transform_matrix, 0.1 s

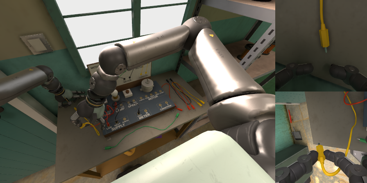R 389 93 237, 5 54 -84, -5 -84 -54, 5, tips 0 -12 144, 23 78 145, 0 10 146, -23 78 145. L 704 209 34, 11 -4 -99, -32 95 -7, 22, tips 0 21 129, 23 -103 129, 0 -19 131, -23 -103 129. Base. Head -24 49. Camera 127 -31 662, 60 -27 -76, -41 -91 0
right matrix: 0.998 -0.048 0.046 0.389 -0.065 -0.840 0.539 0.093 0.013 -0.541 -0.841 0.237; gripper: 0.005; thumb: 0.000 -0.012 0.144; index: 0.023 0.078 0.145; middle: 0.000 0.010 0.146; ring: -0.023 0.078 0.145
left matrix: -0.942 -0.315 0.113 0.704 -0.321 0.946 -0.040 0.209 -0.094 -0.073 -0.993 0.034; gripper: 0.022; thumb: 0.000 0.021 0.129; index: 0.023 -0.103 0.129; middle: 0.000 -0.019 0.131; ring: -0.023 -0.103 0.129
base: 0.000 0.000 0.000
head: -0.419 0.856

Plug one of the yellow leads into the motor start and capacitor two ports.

right matrix: 0.998 -0.048 0.046 0.389 -0.065 -0.840 0.539 0.093 0.013 -0.540 -0.841 0.237; gripper: 0.000; thumb: 0.000 0.015 0.128; middle: 0.000 -0.031 0.118
left matrix: -0.924 -0.364 0.113 0.697 -0.370 0.928 -0.034 0.207 -0.093 -0.073 -0.993 0.030; gripper: 0.023; index: 0.023 -0.102 0.129
